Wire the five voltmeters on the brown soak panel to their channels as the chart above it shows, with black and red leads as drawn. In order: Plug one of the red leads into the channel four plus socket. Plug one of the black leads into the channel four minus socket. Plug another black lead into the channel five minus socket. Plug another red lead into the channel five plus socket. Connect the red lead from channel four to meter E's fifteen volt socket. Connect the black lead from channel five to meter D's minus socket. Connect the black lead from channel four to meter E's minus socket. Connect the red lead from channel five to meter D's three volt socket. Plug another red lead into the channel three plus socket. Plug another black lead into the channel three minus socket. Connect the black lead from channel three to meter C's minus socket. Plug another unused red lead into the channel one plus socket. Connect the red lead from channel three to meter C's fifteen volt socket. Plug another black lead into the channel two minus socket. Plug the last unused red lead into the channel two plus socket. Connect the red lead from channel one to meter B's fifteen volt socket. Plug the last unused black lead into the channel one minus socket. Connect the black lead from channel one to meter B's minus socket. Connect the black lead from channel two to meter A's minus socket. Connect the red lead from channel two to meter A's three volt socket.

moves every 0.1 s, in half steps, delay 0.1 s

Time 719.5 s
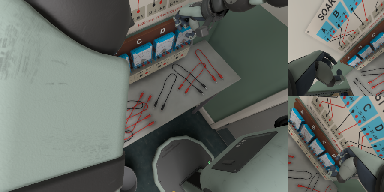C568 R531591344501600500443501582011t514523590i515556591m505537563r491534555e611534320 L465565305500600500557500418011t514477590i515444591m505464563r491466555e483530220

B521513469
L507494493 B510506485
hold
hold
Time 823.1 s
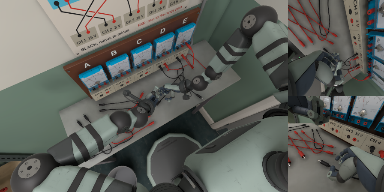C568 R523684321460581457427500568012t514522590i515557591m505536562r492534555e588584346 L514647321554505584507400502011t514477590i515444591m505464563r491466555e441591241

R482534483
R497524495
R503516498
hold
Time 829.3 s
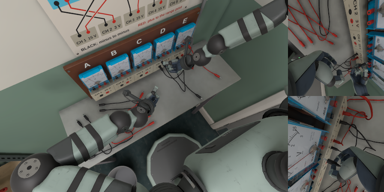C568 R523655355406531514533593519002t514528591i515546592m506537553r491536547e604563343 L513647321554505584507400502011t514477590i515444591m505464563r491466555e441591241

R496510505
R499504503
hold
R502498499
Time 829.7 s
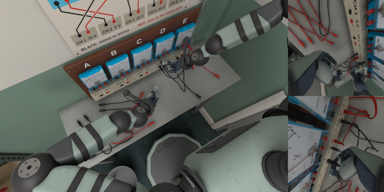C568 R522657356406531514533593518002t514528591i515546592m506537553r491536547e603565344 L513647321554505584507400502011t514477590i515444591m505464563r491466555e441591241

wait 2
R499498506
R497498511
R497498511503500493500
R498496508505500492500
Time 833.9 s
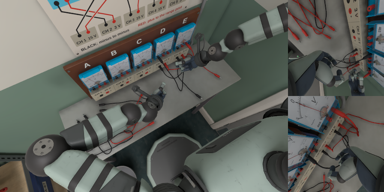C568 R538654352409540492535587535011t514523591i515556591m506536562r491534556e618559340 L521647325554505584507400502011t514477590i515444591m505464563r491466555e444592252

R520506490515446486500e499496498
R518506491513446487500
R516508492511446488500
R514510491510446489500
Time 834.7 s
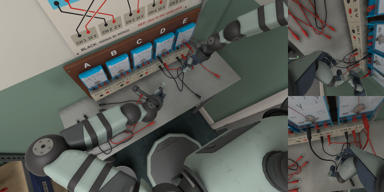C568 R546659348446559440507574567011t514523591i515557591m506536562r491534556e613556339 L521647325554505584507400502011t514477590i515444591m505464563r491466555e444591252

R511510491506444498500
R511510491504444500500
R511512491504444502500
R511512491502444503500
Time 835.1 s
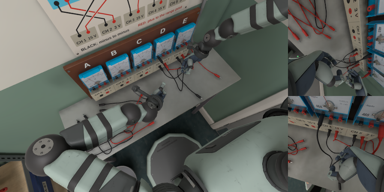C568 R549661345474562426480571567011t514523591i515557591m506536562r491534556e606556340 L521647325554505584507400502011t514477590i515444591m505464563r491466555e444591252

R511512488502444506500
R511512488500444507500
R511512488499444510500
R511512488497444511500
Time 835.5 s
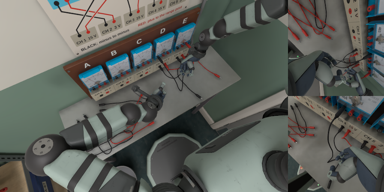C568 R553664343503562422452569553011t514523591i515557591m506536562r491534556e600559341 L521647325554505584507400502011t514477590i515444591m505464563r491466555e444591252

R511512488497446514500
R511512488495446515500
R513512487495448518500
R514512489494448520500
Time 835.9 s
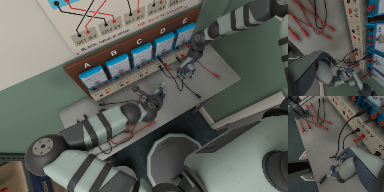C568 R556666342529562427429565527011t514523591i515557591m506536562r491534556e593562342 L521647325554505584507400502011t514477590i515444591m505464563r491466555e444591252

R514514489494448520500
R513514487492450521500
R515514486492450524500
R515512486491452527500
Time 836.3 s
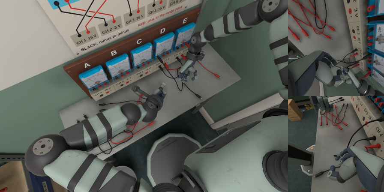C568 R559669340545564438416554494011t514523591i515557591m506536562r491534556e589567342 L521647325554505584507400502011t514477590i515444591m505464563r491466555e444591252

R516514488489452528500
R516516488489454531500
R518516487490456532500
R519516486490456532500
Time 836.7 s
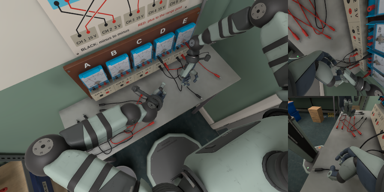C568 R562673338551570450415534461011t514523591i515557591m506536562r491534556e586572343 L521647325554505584507400502011t514477590i515444591m505464563r491466555e444591252

R519518486488456534500
R519522486486460535500
R519524486489470528500
R519524488494480520500
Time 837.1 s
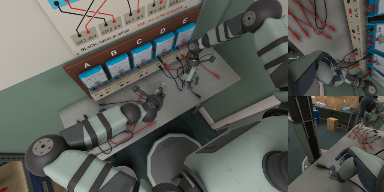C568 R566677335547578459426509433011t514523591i515557591m506536562r491534556e585578345 L521647325554505584507400502011t514477590i515444591m505464563r491466555e444591252

R512514493497490511500
hold
R501500497
hold
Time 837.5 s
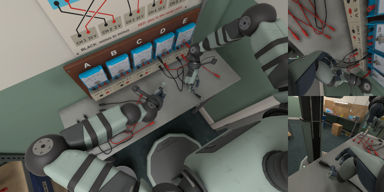C568 R568680334543581461432500427011t514523591i515557591m506536562r491534556e585582345 L521647325554505584507400502011t514477590i515444591m505464563r491466555e444591252

R504502495497500499500
R519518478497496499500
R533536463496494500500
R529540467
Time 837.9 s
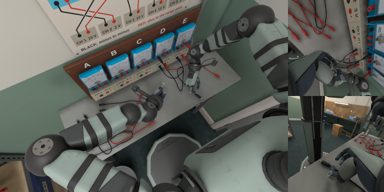C568 R570683331544580460433499425011t514523591i515557591m506536562r491534556e585583345 L521647325554505584507400502011t514477590i515444591m505464563r491466555e444591252

R517532482498498501500
R506522494
R503516498
hold
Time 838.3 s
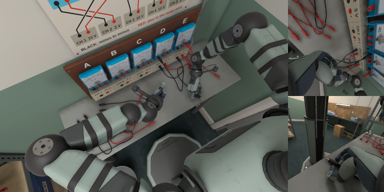C568 R573690328544580459435498424011t514523591i515557591m506536562r491534556e584588345 L521647325554505584507400502011t514477590i515444591m505464563r491466555e444591252

hold
hold
R502506499t499499500m499500501
R502508499
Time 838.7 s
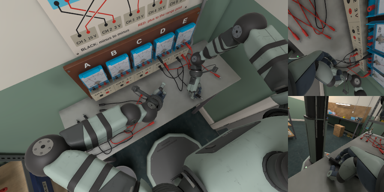C568 R573690328544580460435498424011t515523590i515557591m506536562r491534556e584589345 L521647325554505584507400502011t514477590i515444591m505464563r491466555e444591252

Rt499499501
Rm500501501r501501500
Rt498499501
hold
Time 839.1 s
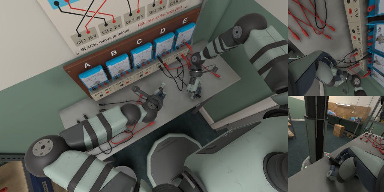C568 R573690328543581460435497424011t515523590i515556591m505537562r492534555e584590345 L521647325554505584507400502011t514477590i515444591m505464563r491466555e444592252

Rt498499501m500500502
R502508499501500497500
Rr500500501
hold
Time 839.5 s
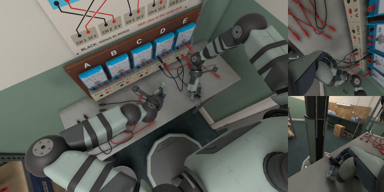C568 R573690328544581460435498424011t515523590i515557591m505537562r492534555e584589345 L521647325554505584507400502011t514477590i515444591m505464563r491466555e444592252

Rt497499501
R503506498
R503504498
Rt499502501i500497500m500500501
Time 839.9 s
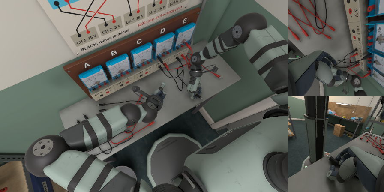C568 R573690328544581460435498424011t515523590i515557591m505536562r492534555e584589345 L521647325554505584507400502011t514477590i515444591m505464563r491466555e444592252

Rt499504500i500495500m501500500
Rm501500500
Ri500495500m500501500
Rt499502500i500495500m499500500
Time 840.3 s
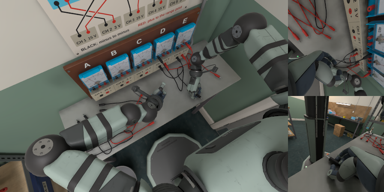C568 R573690328544581460435498424006t515526590i515552592m506536562r492534556e584589345 L521647325554505584507400502011t514477590i515444591m505464563r491466555e444592252

Rt499502500i500501500
Rt500502500i500502500
Rt500503500
Rt500503500
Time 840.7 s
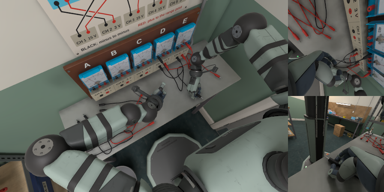C568 R573690328544581460435498424004t515528590i515552592m505537562r492534555e584589345 L521647325554505584507400502011t514477590i515444591m505464563r491466555e444591252

Rt499499500i500499500
Rt499501499i500497499r500500499
Rt500504498i501494498m500500498r500500498
Rt500506498i501493497m500500497r500500497
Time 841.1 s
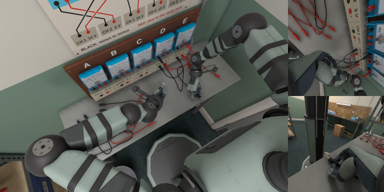C568 R573690328544581460435498424003t515528590i515551592m505536562r492534555e584589345 L521647325554505584507400502011t514477590i515444591m505464563r491466555e444591252

R503502498t500506498
Rm500500497r500500498
Rr500500498
Rm500500497r500500498
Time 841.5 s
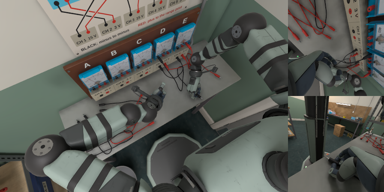C568 R573690328544581460435498424001t515530590i515550591m505537558r491534553e584589345 L521647325554505584507400502011t514477590i515444591m505464563r491466555e444591252

Rr500500498
Ri501494497m500500498r500500498
R504490495t501510496i502490495m500501498r500500498
R508466490t502515492i503485491r500501498
R509438487501510494500t502514492i503486492m500501498r500501498
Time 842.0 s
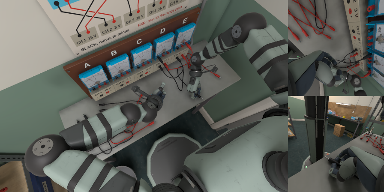C568 R573690328544580460435498424000t515530590i515549591m505537555r491534550e583588345 L521647325554505584507400502011t514477590i515444591m505464563r491466555e444591252

R506414487505524485500t501509495i502491495r500501498
R504410491507538477500t501507496i501493496
R501426497506544472500t501509495i501491495r500501499
R499444503503548472500t501511495i501489494
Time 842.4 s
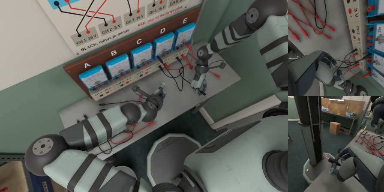C568 R575674326545578456424507435001t515530590i516549591m505538553r491535548e587571343 L521647325554505584507400502011t514477590i515444591m505464563r491466555e444591252

R497456507502548473500t502513494i503488493e551458494
R495462508503548475500t502514492i503486491
R495464508503548475500t502513493i503487492
R496466509501550476500t501508496i502491496m500500499r500501499
